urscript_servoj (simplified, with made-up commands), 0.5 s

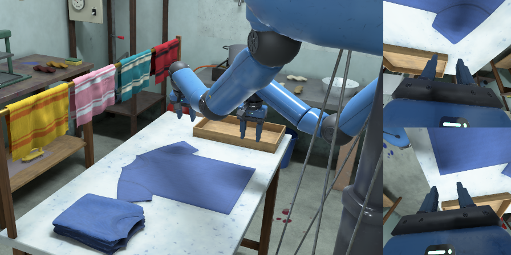R joints -36 29 83 -8 -109 68, 525 68 139, 11 -8 -99, 57 82 0, 46. L joints 9 42 57 16 -81 -44, 737 260 140, 34 -23 -91, 57 82 0, 46. Torso joints 713. Base. Camera -790 598 759, 90 -21 -39, -21 -98 5
right: servoj([-0.6229, 0.5046, 1.4457, -0.1389, -1.9027, 1.1822])
right: rq_move(130)
left: servoj([0.1615, 0.7340, 0.9907, 0.2851, -1.4185, -0.7657])
left: rq_move(130)
set_torso([0.713])
set_base([0.000, 0.000, 0.0000])

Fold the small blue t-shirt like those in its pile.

right: servoj([-0.6226, 0.5105, 1.4575, -0.1397, -1.9204, 1.1794])
left: servoj([0.1614, 0.7360, 1.0061, 0.2841, -1.4343, -0.7606])
set_torso([0.661])
set_base([0.000, 0.000, -0.0002])
